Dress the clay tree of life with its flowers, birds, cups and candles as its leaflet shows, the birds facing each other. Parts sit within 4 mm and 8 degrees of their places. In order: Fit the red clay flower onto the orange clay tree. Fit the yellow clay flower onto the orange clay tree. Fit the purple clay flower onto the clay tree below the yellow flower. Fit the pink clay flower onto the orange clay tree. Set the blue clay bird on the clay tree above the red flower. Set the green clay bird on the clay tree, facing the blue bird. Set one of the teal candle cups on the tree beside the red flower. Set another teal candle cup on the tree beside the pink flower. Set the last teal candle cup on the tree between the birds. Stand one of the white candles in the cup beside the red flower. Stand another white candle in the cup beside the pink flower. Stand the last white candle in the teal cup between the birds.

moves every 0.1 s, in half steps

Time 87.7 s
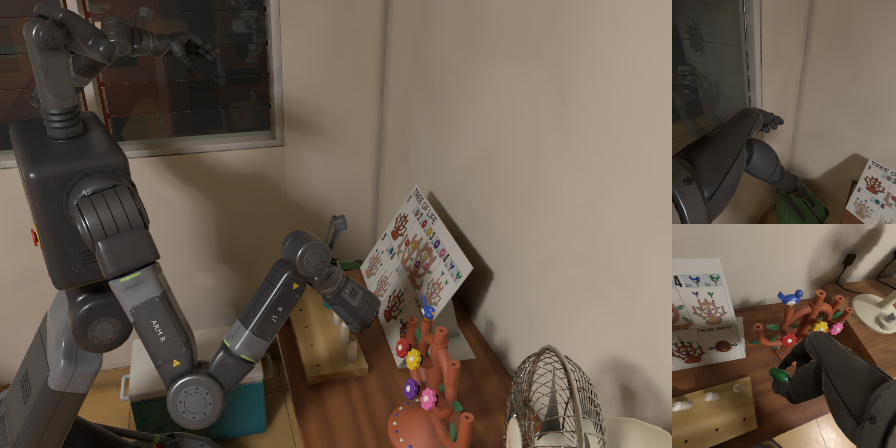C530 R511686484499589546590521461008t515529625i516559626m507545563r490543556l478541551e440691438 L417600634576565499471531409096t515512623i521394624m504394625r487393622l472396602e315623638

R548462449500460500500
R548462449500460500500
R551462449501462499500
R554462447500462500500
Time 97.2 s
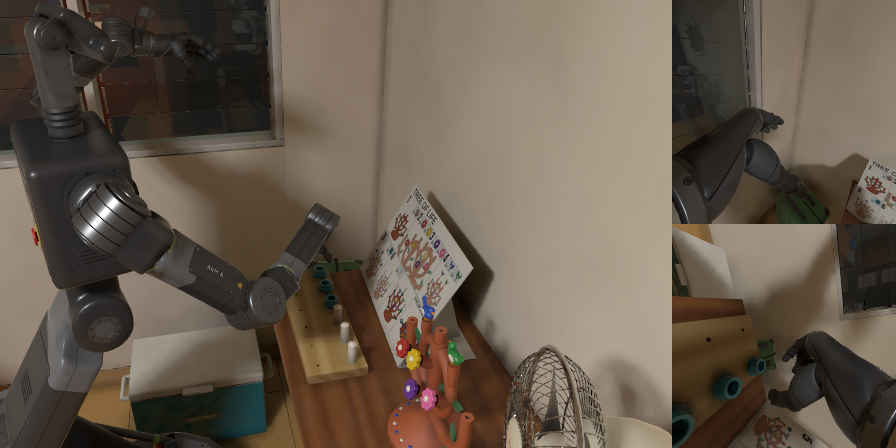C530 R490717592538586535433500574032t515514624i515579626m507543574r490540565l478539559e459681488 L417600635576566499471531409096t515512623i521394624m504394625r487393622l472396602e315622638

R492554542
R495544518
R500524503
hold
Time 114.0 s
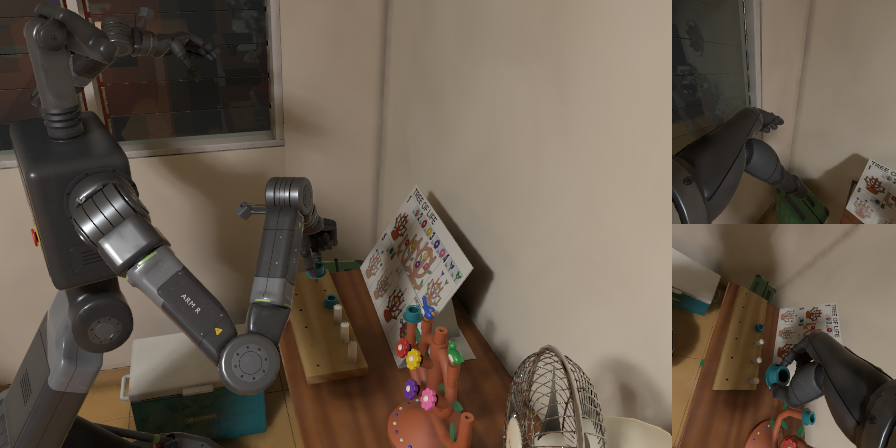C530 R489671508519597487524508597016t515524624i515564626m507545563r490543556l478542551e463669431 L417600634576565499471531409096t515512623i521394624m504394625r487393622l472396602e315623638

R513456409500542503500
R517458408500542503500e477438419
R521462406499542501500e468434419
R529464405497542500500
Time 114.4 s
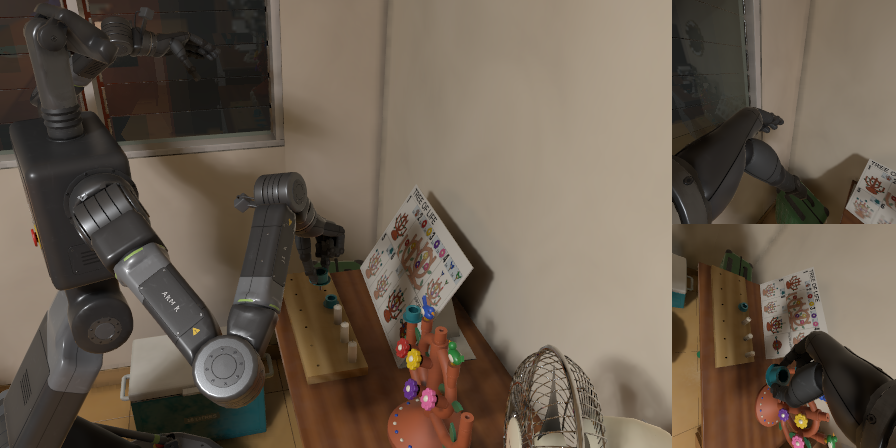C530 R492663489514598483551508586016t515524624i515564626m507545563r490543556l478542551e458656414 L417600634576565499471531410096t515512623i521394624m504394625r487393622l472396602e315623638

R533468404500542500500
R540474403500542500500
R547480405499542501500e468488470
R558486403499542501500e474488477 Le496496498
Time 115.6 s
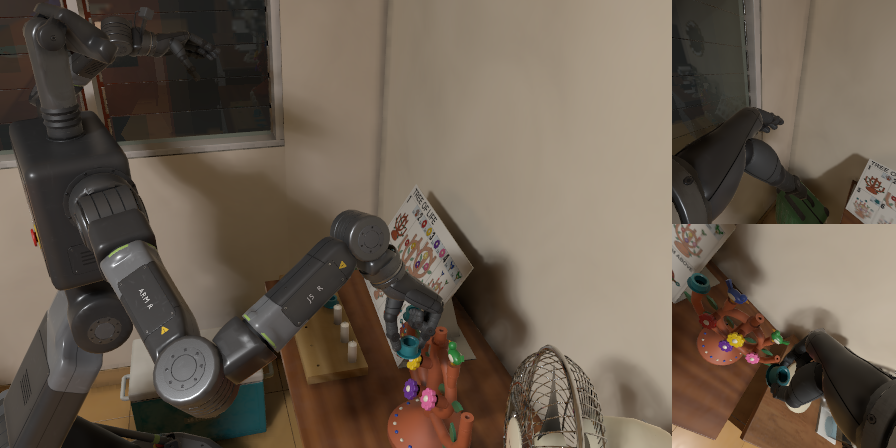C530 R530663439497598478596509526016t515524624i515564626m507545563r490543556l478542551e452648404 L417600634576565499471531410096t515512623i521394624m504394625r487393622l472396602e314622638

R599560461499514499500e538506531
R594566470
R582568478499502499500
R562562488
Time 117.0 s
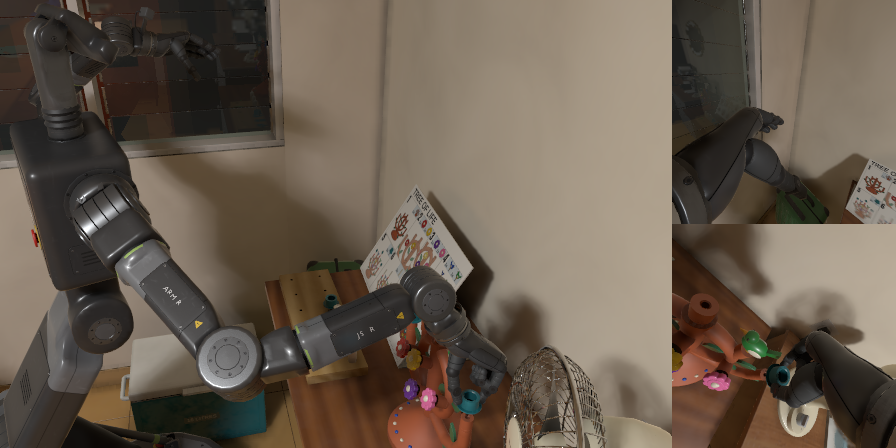C530 R555684430495597478598509517016t515524624i515564626m507545563r490543556l478542551e462653415 L417600634576565499471531410096t515512623i521394624m504394625r487393622l472396602e314622637

hold
hold
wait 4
R501502501500500497500
R503506500
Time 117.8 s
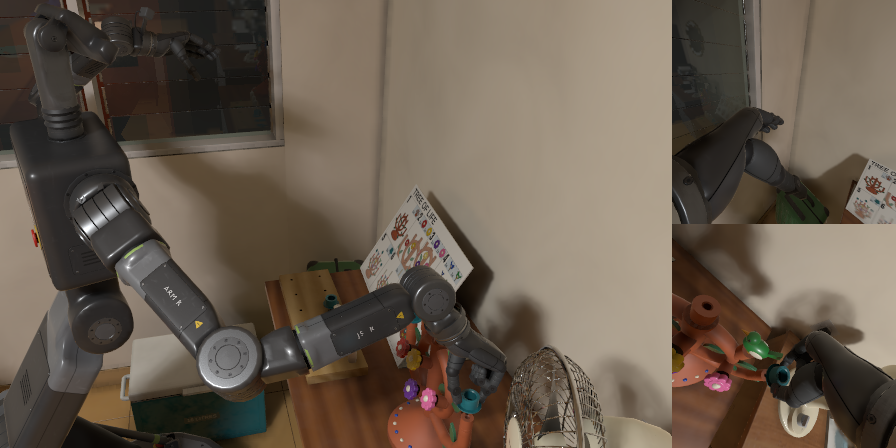C530 R555684430495597478598509517016t515524624i515564626m507545563r490543556l478542551e461653415 L417600634576565499471531410096t515512623i521394624m504394625r487393622l472396602e314622637

R503512500
R500514500
R499510501
hold
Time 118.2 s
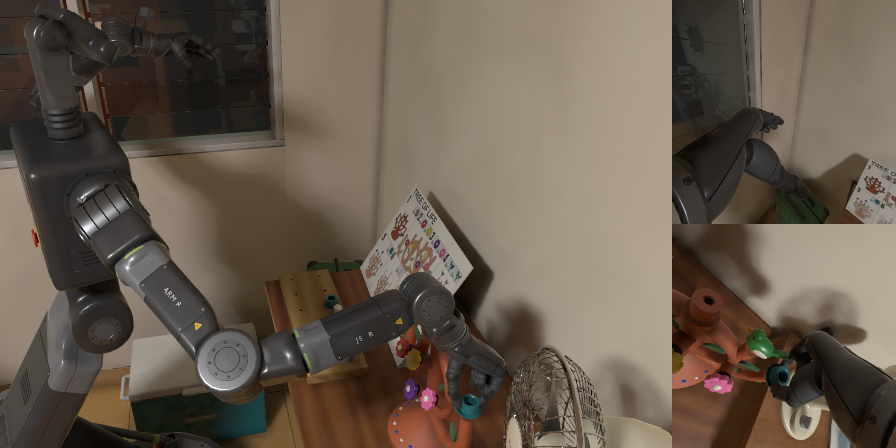C530 R556687430496598478598508517016t515524624i515565626m507545563r490543556l478542551e461654415 L417600634576565499471531410096t515512623i521394624m504394625r487393622l472396602e314622637

R501498501
hold
hold
R499504501
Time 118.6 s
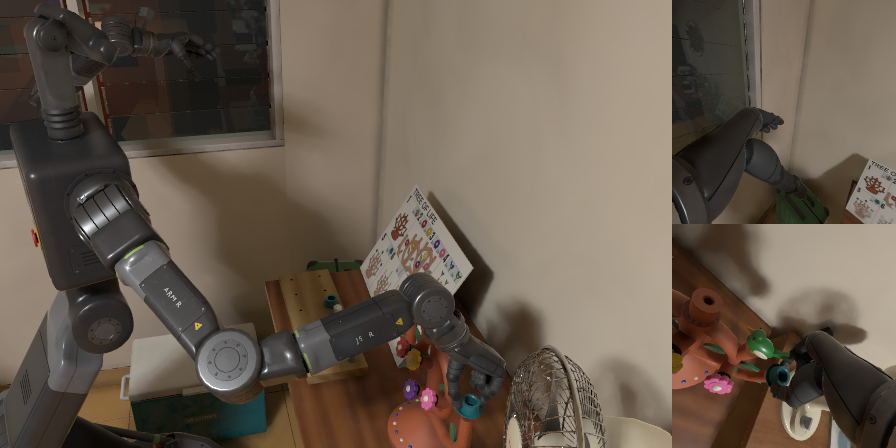C530 R556687430496598478598508517016t515524624i515564626m507545563r490543556l478542551e461654415 L417600634576565499471531410096t515512623i521394624m504394625r487393622l472396602e314622637

R499510501
R500514500
R500514500
R500512500
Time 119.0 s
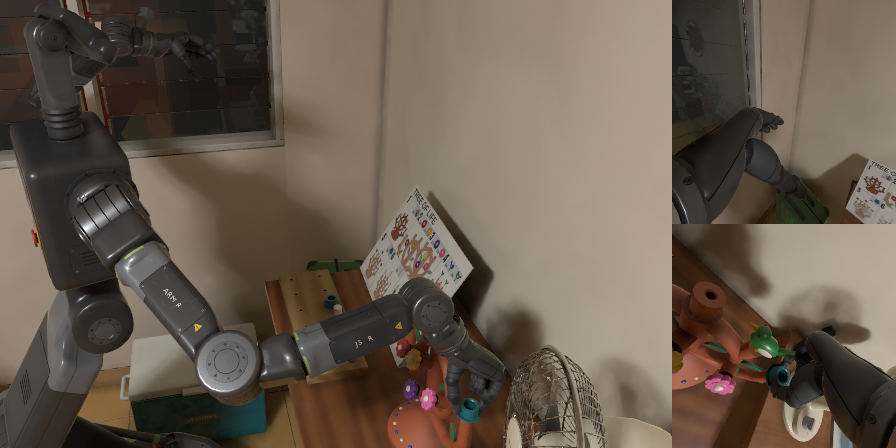C530 R556690430496598478598508517016t515524624i515564626m507545563r490543556l478542551e461655415 L417600634576565499471531410096t515512623i521394624m504394625r487393622l472396602e314622637

R500508503
hold
hold
R500502500
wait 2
R500500500t501505499i501495499
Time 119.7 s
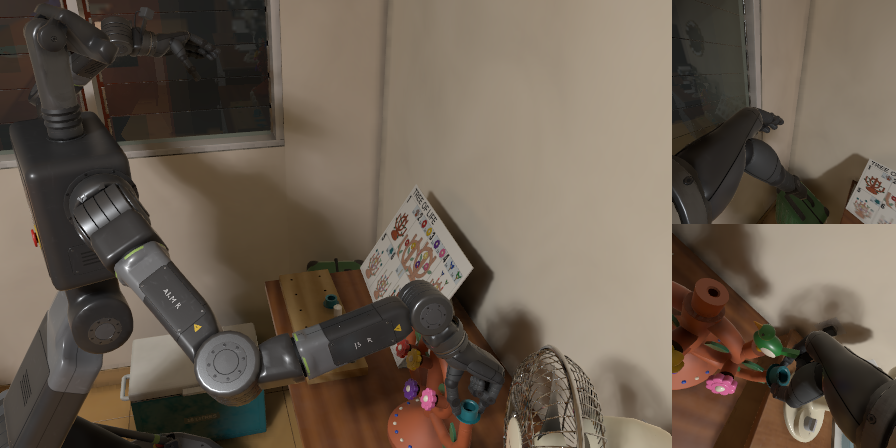C530 R556691430497598478598507517016t515523624i515564626m507545563r490543556l478542551e460656415 L417600634576565499471531410096t515512623i521394624m504394625r487393622l472396602e314622637

R500498500t499500500i500499500
Rt500499500i500501500
Rt500498500i500502500
Rt500498500i500502500
Rt500497500i500503500
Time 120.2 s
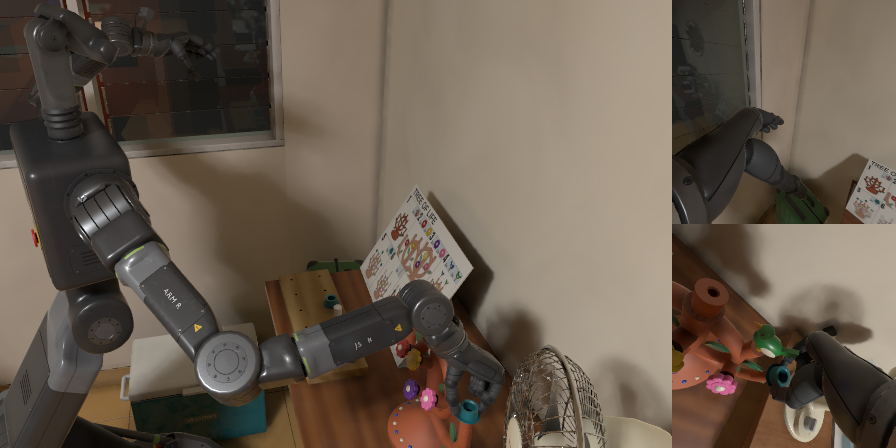C530 R556691430496598478598508517020t515521624i515566626m507545563r490543556l478542551e460655415 L417600634576565499471531409096t515512623i521394624m504394625r487393622l472396602e314622637

Rt500493500i500512499m500499504r500500503l500499501
Rt500495500i500510500m500498507r500499504l500498505
Rt500498500m500498507r500498507l500499504
R500488503i500502500m500500506l500499503
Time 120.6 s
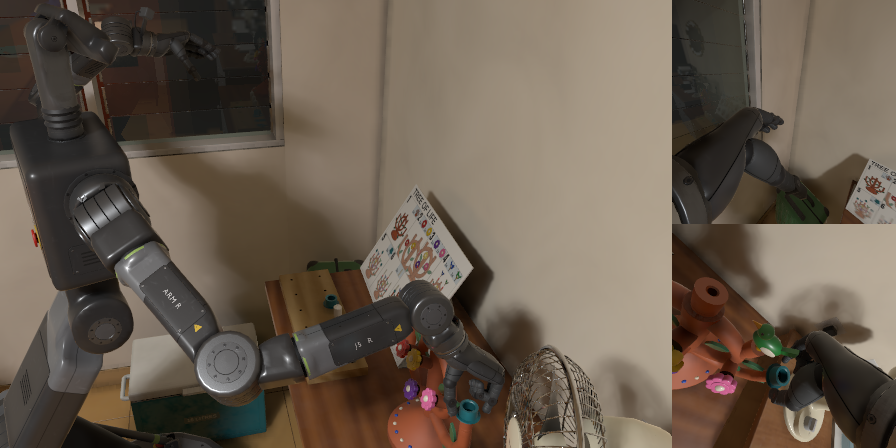C530 R556691430496598478598508517029t515516624i515576626m507544568r490542559l478540554e460655415 L417600634576565499471531410096t515512623i521394624m504394625r487393622l472396602e314622637

R500470503t500499500i500502500m500500505r500501503l500500502
R498446507r500500502
R493426517r500500502l501500502
R485414535499494499500r500499502
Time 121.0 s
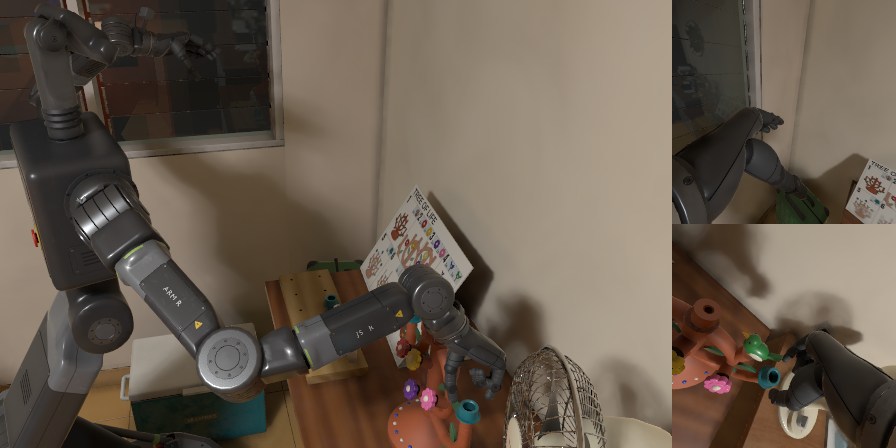C530 R555682431496598478598507517031t515515624i515579626m506543574r490541564l478540557e462652415 L417600634576565499471531410096t515512623i521394624m504394625r487393622l472396602e314622637

R477410555497486497500l500500502
R469414570499478496500
R462422584499472496500l500500501
R457440594499468496500
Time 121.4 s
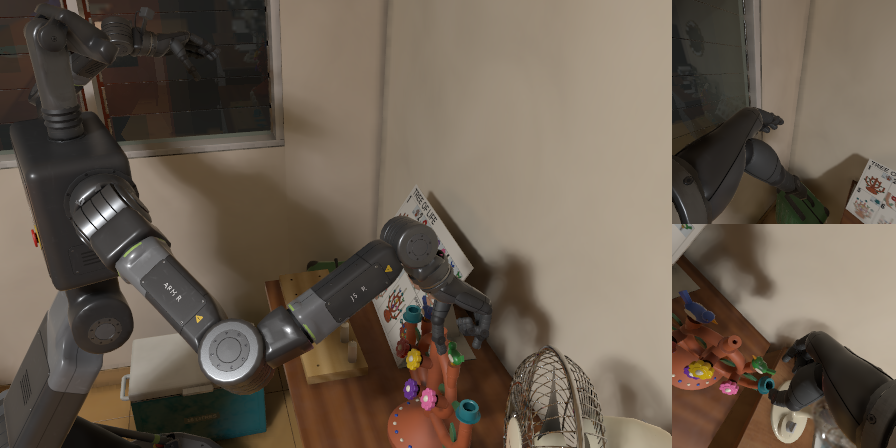C530 R550665444503597477595505530031t515515624i515579626m506543574r490541566l478540559e463649415 L417600634576565499471531409096t515512623i521394624m504394625r487393622l472396602e314622637

R456456601498466494500l501499501
R454472608499464493500
R452486606499462493500
R454500605498460494500
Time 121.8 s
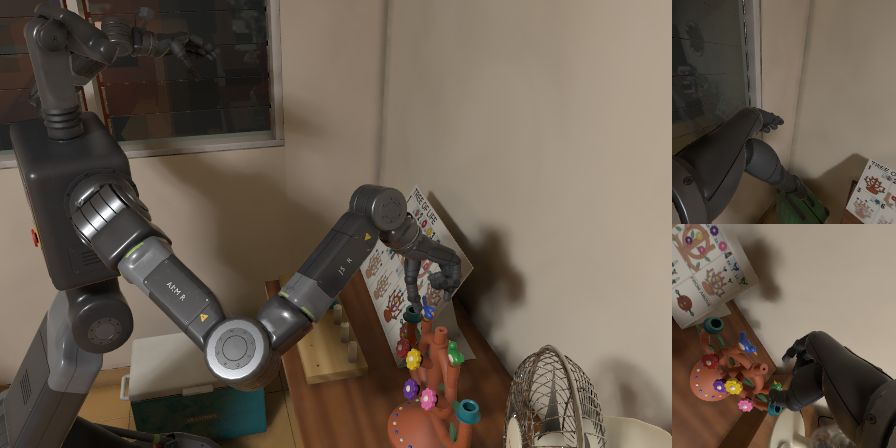C530 R540658465513596477585501552031t515515624i515579626m506543574r490540566l479539560e465650417 L417600634576565499471531409096t515512623i521394624m504394625r487393622l472396602e314622637

R456510601498460494500
R456520598499460493500
R459526592499460493500
R459532590499460493500
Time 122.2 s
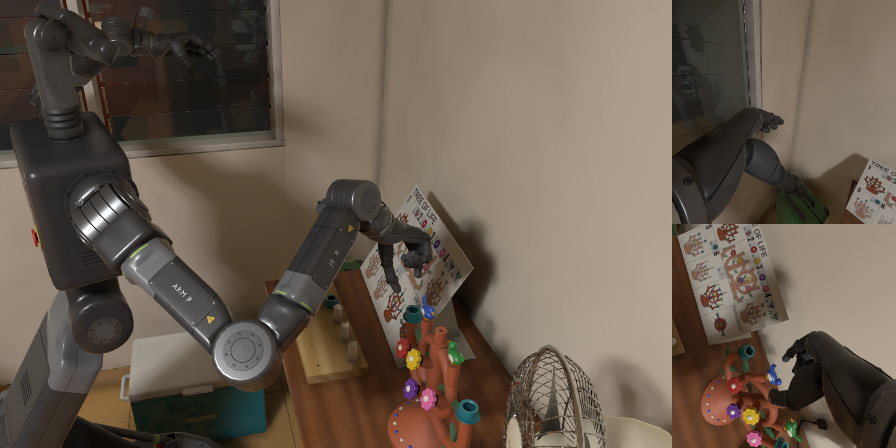C530 R533661482523595480570498571031t515515624i515579626m506543574r490540566l479539560e466655421 L417600634576565499471531409096t515512623i521394624m504394625r487393622l472396602e314622637

R459536587499460493500
R461540585496460493500
R462542584496460493500
R462546584499458493500
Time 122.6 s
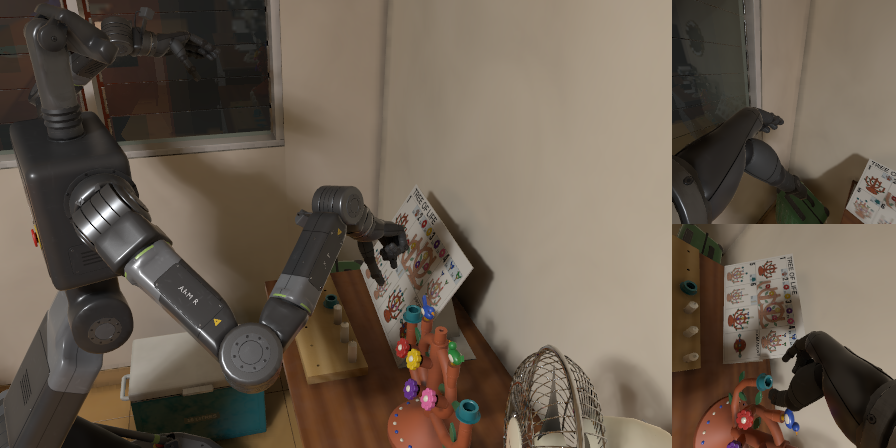C530 R524669502534593486545497589031t515515624i515579626m506543574r490540566l479539560e466661427 L417600634576565499471531409096t515512623i521394624m504394625r487393622l472396602e314622637

R462550581499458493500
R462554581499460493500
R462558581499460493500
R462562584499460493500
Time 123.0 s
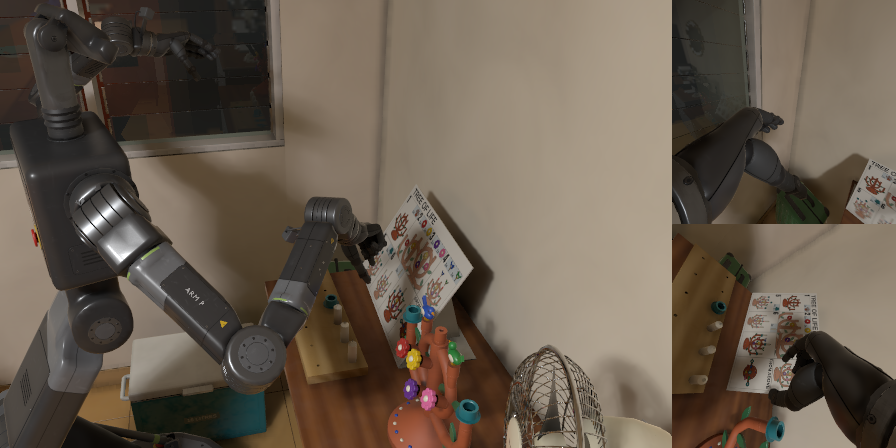C530 R517680519541591496518497598031t515515624i515579626m506543574r490540566l479539560e465667433 L417600634576565499471531409096t515512623i521394624m504394625r487393622l472396602e314622637

R462564584498462491500
R461568585498462491500
R462570584499464493500
R464572583500466494500
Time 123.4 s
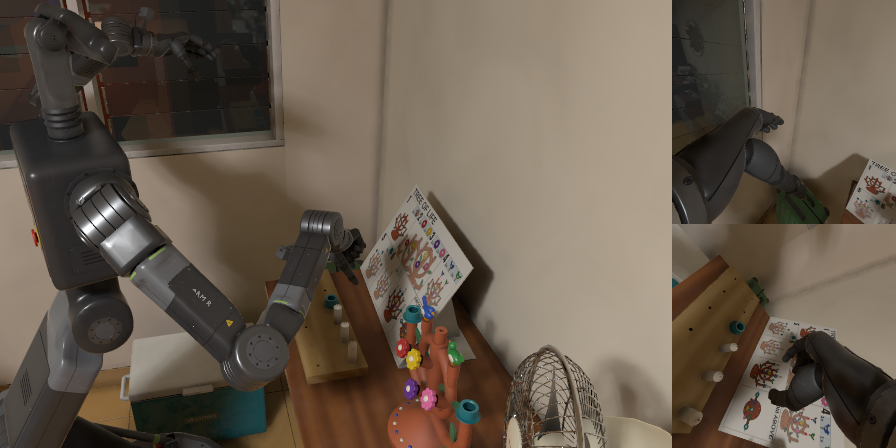C530 R510692534546589504494498600031t515515624i515579626m506543574r490540566l479539560e465674441 L417600634576565499471531409096t515512623i521394624m504394625r487393622l472396602e314622637

R464574583499470496500
R465576579499476496500
R465580579499482496500
R467580572500490497500
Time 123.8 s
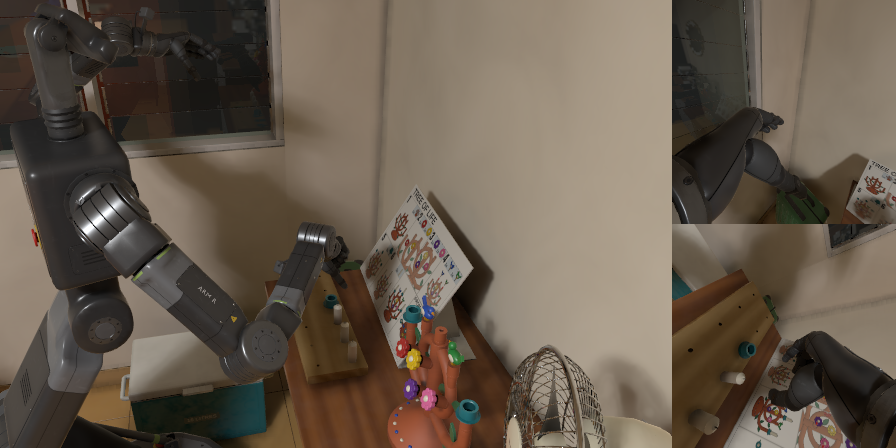C530 R502709553547587512474500597031t515515624i515579626m506543574r490540566l479539560e463680453 L417600634576565499471531409096t515512623i521394624m504394625r487393622l472396602e314622637

R471576561
R479566543
R489554523
R497534508
